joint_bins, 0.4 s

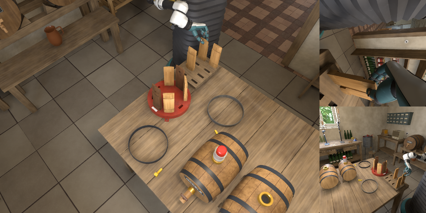R joints -13 25 126 70 -76 -111, 360 -150 937, 65 28 -71, -40 92 0, 9, tips 15 35 125, 24 59 125, 6 59 126, -10 40 65, -21 39 59. Torso joints 454. Base. Camera 1273 -716 1909, -50 14 -85, 34 94 -5

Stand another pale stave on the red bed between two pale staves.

129 135 136 131 129 138 0 128 132 126 127 125 127 127 125 127 128 128 126 129 129 126 128 128 128 128
